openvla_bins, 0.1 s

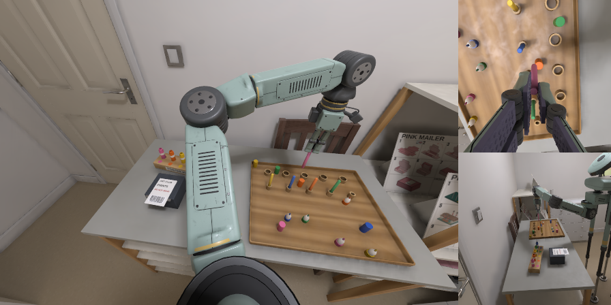R 291 -20 532, 0 74 67, 29 -65 71, 7. Base. Camera 580, 0 -74 -67

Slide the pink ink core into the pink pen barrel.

109 125 131 128 128 128 11 128 128 128
